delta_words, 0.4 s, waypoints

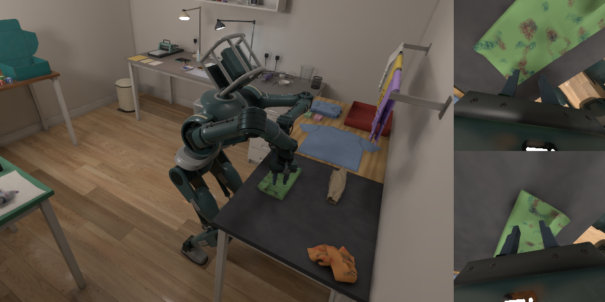R 290 779 910, 1 100 4, -99 1 -13, 40. L 312 779 1079, 2 100 -8, -99 1 -13, 40. Base. Camera 1592, 4 57 82, 100 -6 0

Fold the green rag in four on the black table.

R right 40 down 2 away 21 tipaway 1 ccw 27 tipleft 1 L left 24 down 2 near 25 tipnear 1 ccw 27 B500500500
